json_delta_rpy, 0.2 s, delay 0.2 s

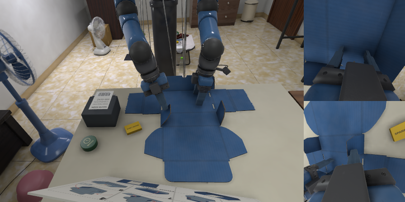R 607 -14 858, 23 33 -91, 14 -94 -31, 0. L 512 133 816, 0 -13 -99, -100 1 0, 64. Base. Camera 1109 -7 1323, -75 -8 -65, -4 100 -8

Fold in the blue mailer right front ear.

{"right": {"position": {"x": -34.2, "y": -29.7, "z": 0.7}, "rotation": {"roll": -2.7, "pitch": -1.1, "yaw": 12.5}}}
